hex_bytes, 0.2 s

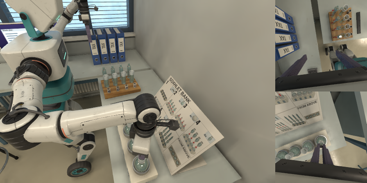R 28 504 230, 0 100 0, -21 0 -98, 11. L -368 320 1041, 0 100 0, 32 0 -95, 128. Base. Camera 672, 1 63 77, 100 -2 0

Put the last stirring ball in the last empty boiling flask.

800802868800800800FF0800800800800800800000800800800
